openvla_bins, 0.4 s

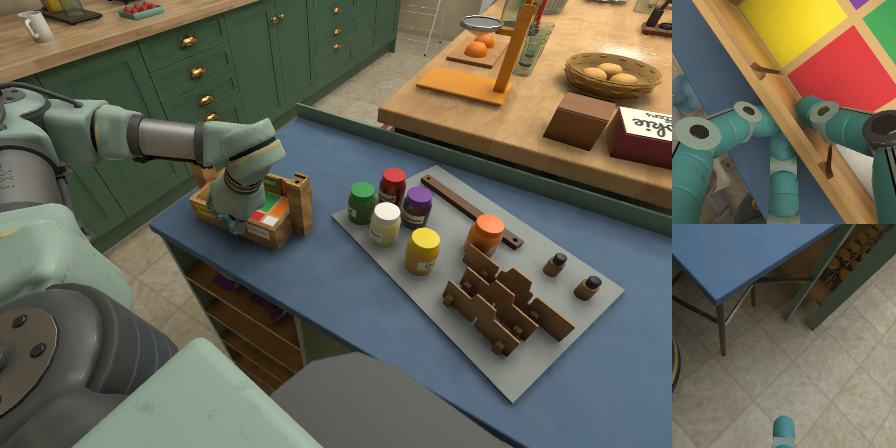R 507 322 136, -2 -20 98, 99 16 5, 142, tips 0 -82 147, 71 41 147, -71 41 147. L -211 -9 665, -39 42 82, 57 -59 57, 4, tips 0 17 147, 6 -5 144, -5 -3 146. Base. Head 38 46. Camera 521, 0 -69 -72

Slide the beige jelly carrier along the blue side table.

128 128 128 128 128 128 255 128 128 128 128 128 128 128 128 128 129 128 129 128 128 128 0 128 131 130 131 126 130 124 126 131 128 128 128 128 128
